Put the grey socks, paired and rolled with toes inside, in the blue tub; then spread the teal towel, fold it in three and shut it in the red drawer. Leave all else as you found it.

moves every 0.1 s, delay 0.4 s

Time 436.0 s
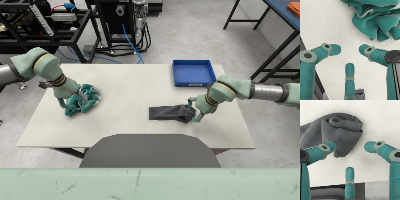C558 R556646325488598513566518427057t500463647i532518647m468518647e625571289 L413632331500600500458500591036t500526647i523487646m478487647e365560281 E500557

R500519499
R501526499500501500500
R501532499
R501532499500502500500
R501527499
R500520499
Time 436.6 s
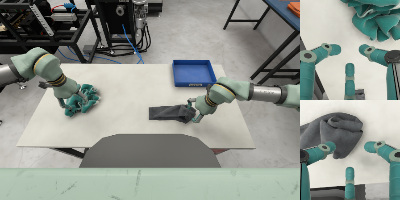C558 R556649325488598513566518427057t500463647i532518647m468518647e625572289 L413632331500600500458500591036t500526647i523487646m478487647e365560281 E500557

R500512498
hold
hold
hold
hold
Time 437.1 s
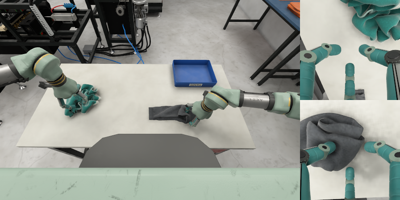C558 R557661325488598513565517426057t500463647i532518647m468518647e623579288 L413632331500600500458500591036t500526647i523487646m478487647e365560281 E500557

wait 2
R501500499
R501501499
R500502500t500503499i497498499m504498499
R499501500t500509498i489494497m511494497
R499500501t500501500i499499500m502499500
R499500501t500509498i490494497m510494497
R499500501t500519494i479488491m521488491
